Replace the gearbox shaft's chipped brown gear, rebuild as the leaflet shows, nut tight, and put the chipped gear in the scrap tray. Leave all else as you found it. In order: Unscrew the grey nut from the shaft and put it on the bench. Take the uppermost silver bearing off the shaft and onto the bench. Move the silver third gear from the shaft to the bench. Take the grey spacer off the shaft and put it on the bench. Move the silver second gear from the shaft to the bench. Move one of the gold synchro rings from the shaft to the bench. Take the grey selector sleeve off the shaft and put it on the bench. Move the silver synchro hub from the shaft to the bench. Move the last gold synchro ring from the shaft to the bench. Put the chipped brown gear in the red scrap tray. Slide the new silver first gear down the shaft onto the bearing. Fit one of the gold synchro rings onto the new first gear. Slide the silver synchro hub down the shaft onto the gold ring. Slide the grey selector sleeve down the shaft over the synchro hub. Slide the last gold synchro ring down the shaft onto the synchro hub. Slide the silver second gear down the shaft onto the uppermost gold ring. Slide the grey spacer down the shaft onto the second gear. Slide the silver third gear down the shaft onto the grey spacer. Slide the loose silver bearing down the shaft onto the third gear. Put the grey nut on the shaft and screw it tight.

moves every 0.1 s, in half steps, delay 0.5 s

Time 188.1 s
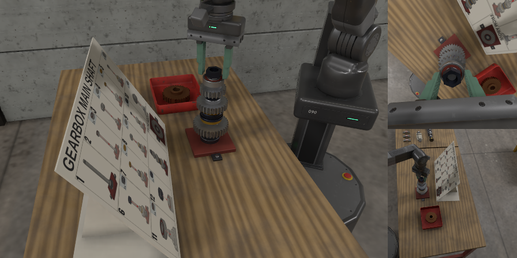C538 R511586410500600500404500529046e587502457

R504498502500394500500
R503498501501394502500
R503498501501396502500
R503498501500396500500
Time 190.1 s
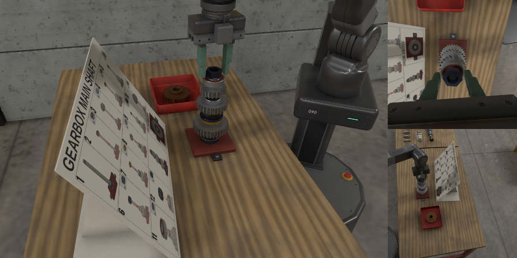C538 R511585409500600500584500554046e587502457

R502498503500440500500
R503498501500478500500
hold
R503498501501500502460
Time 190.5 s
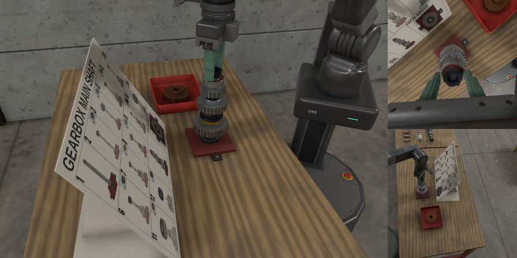C538 R511585409500600500519500598046e587502457

R503498501501502502460
R503498501500502500460
R502498503500500500460
R501498502498500501490
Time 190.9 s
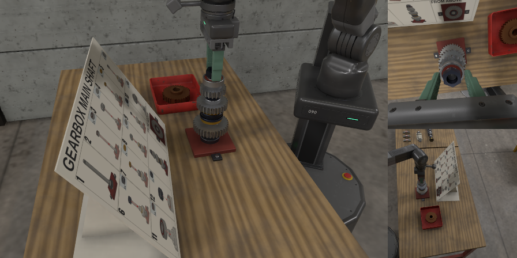C538 R511585410500600500481500598046e587502457

R501498502498500501490
R503498501500500500490
hold
hold
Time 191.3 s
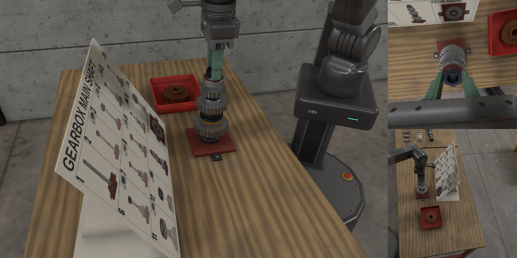C538 R511585410500600500482500598031e587502457

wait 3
R501498502500546500500
R503498501500594500500
R503498501498610501500
R503498501498610501500
R503498501500608500500
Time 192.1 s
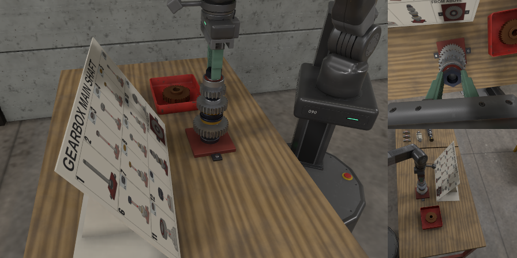C538 R511585410500600500482500598031e587502457

R503498501498608501500
R503498501498610501500
R503498501498610501500
R503498501498610501500
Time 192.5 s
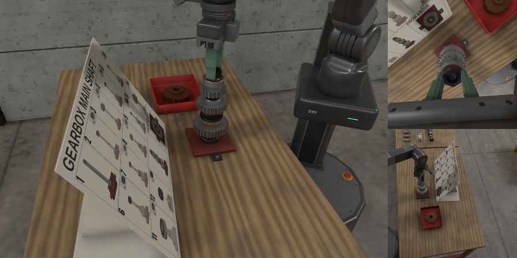C538 R511585410500600500555500583031e587501457

R502498499500610500500
R502498499500610500500
R500498500498610501500
R500498500498610501500
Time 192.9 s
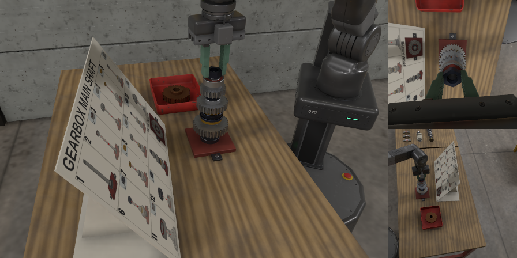C538 R511585410500600500599500515031e587502457

R500498500500610500500
R500498500500610500500
R500498500501610502500
R501498502501610502500
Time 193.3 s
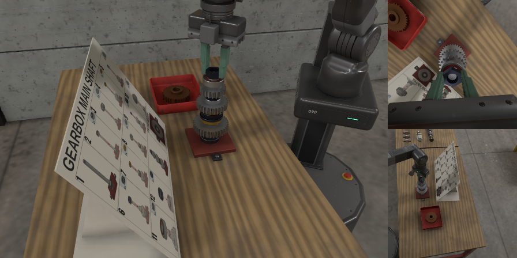C538 R511585410500600500577500437031e587502457

R501498502500610500500
R501498502500610500500
R501498502501610502500
R501498502500610500500
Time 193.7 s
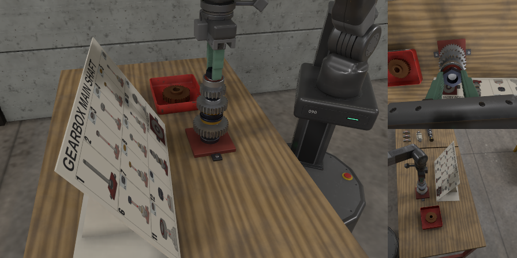C538 R511585410500600500505500400031e587502457

R501498502500610500500
R501498502500610500500
R501498502500610500500
R501498502500610500500
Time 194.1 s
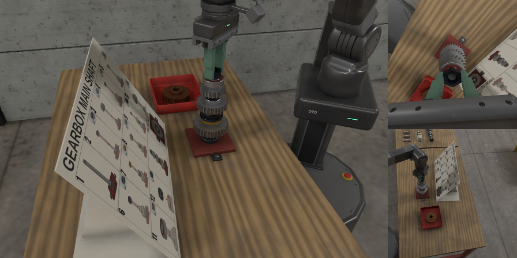C538 R511585409500600500429500430031e587501457

R501498502500602500515
R501498502500564500500
R501498502500522500500
hold
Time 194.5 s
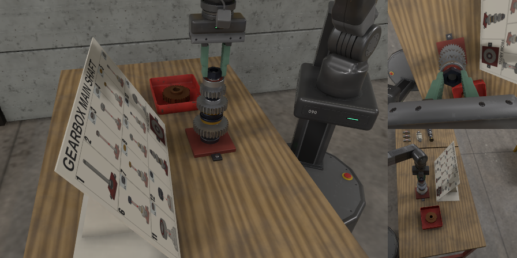C538 R511586409500600500400500506031e587502457

hold
hold
hold
hold
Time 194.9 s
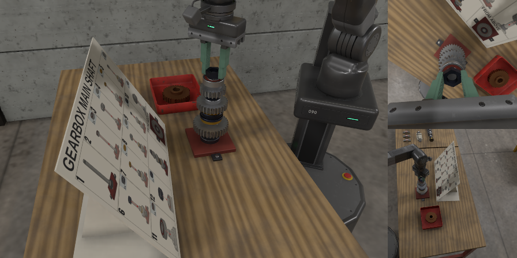C538 R511586409500600500415500553032e587502457

R503498501500456500500
R503498501500410500500
R504498502500396500500
R504498502500396500500
R503498501500394500500
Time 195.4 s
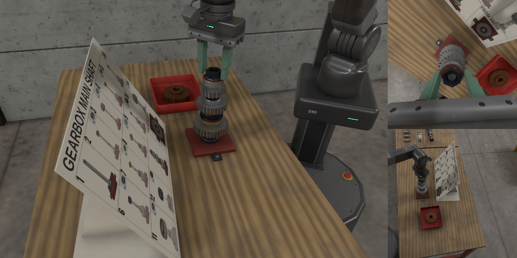C538 R511586410500600500415500552046e587502457

R503498501500394500500
R503498501500394500500
R504498502500394500500
R504498502500394500500
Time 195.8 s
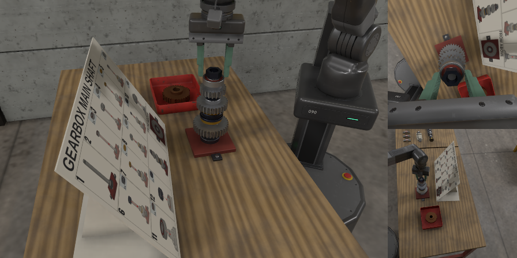C538 R511586410500600500402500482046e587502457

R501498502500394500500
R501498502500396500500
R503498501500396500500
R503498501500394500500
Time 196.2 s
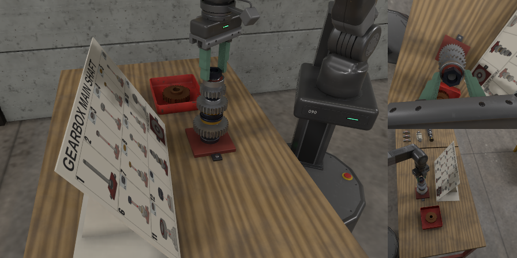C538 R511586409500600500445500416046e587502456

R503498501500394500500
R504498502500394500500
R504498502500394500500
R501498502500396500500
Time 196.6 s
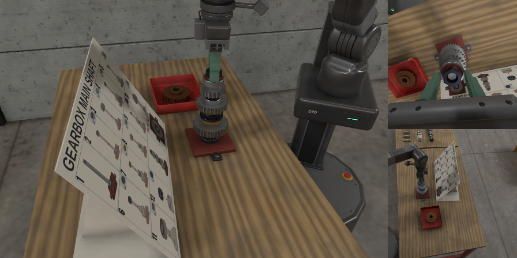C538 R511586409500600500522500402046e587502456

R501498502500396500500
R503498501500394500500
R504498502498394501500
R504498502498394501500
